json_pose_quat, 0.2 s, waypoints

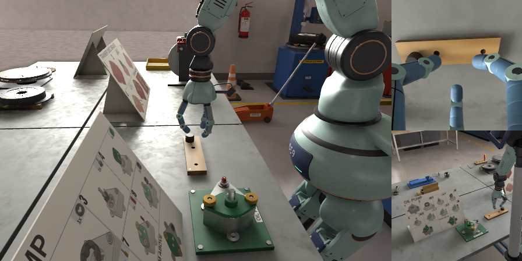R 371 -38 106, 0 0 -100, 49 87 0, 47, tips 0 -31 147, 27 16 147, -27 16 147. Base. Camera 416 678 456, -5 -89 -45, -100 4 2
{"arm": {"position": [0.371, -0.038, 0.106], "rotation": [0.001, 0.253, 0.967, 0.002], "gripper": 0.047, "thumb": [0.000, -0.031, 0.147], "index": [0.027, 0.016, 0.147], "middle": [-0.027, 0.016, 0.147]}, "base": [0.000, 0.000, 0.000]}

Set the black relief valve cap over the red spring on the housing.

{"arm": {"position": [0.385, -0.091, 0.094], "rotation": [-0.001, 0.193, 0.981, -0.002], "middle": [-0.028, 0.016, 0.147]}}
